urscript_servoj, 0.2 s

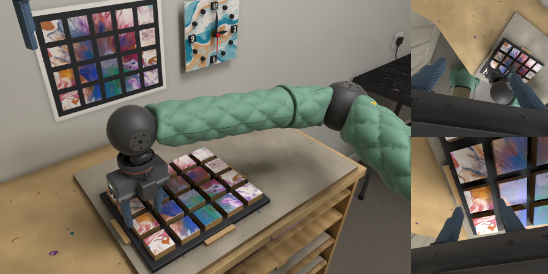R joints 89 47 -82 111 92 -97 82, 726 -187 78, 0 0 -100, -30 -95 0, 58. L joints 119 9 -92 59 -66 106 -127, 872 -67 430, 0 0 -100, 0 -100 0, 110. Torso joints 560. Camera 334 146 611, 48 -68 -56, -81 -58 1
servoj([1.5574, 0.8224, -1.4272, 1.9416, 1.6007, -1.6947, 1.4263]) # right
rq_move(121) # right
servoj([2.0803, 0.1619, -1.6097, 1.0304, -1.1590, 1.8548, -2.2226]) # left
rq_move(0) # left
set_torso([0.560])

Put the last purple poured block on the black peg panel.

servoj([1.6286, 0.8135, -1.4140, 1.9876, 1.6795, -1.7321, 1.4919]) # right
rq_move(28) # right
servoj([2.0901, 0.1556, -1.6135, 1.0145, -1.1517, 1.8616, -2.2308]) # left
set_torso([0.552])
